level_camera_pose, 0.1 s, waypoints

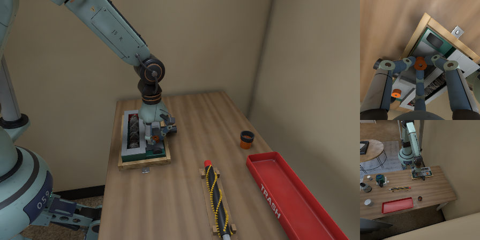R -89 461 558, 0 100 0, -97 0 -22, 20, tips 0 -18 146, 16 9 146, -15 9 146. Base. Camera 517, 0 57 82, 100 1 0
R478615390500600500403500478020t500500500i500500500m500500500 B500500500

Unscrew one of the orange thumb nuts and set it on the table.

R478615389500600500403500478006t500504499i494496498m506498498
